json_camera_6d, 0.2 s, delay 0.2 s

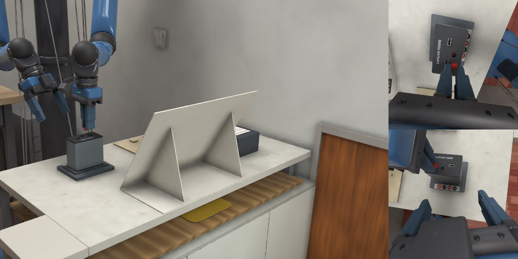R -442 -51 1373, 45 89 3, -46 26 -85, 94. L -333 -16 1376, -4 95 32, -70 -25 67, 12. Base. Camera 562, 4 -95 -31
{"right": {"position": [-0.442, -0.051, 1.373], "rotation": [0.763, -0.369, -0.531, -0.465, 0.258, -0.847], "gripper": 0.094}, "left": {"position": [-0.333, -0.016, 1.376], "rotation": [-0.712, 0.198, -0.674, -0.701, -0.250, 0.668], "gripper": 0.012}, "base": [0.000, 0.000, 0.000]}

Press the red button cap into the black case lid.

{"right": {"position": [-0.442, -0.051, 1.373], "rotation": [0.763, -0.369, -0.531, -0.464, 0.258, -0.847], "gripper": 0.094}, "left": {"position": [-0.344, -0.001, 1.369], "rotation": [-0.712, 0.192, -0.676, -0.701, -0.246, 0.669], "gripper": 0.000}, "base": [0.000, 0.000, 0.000]}
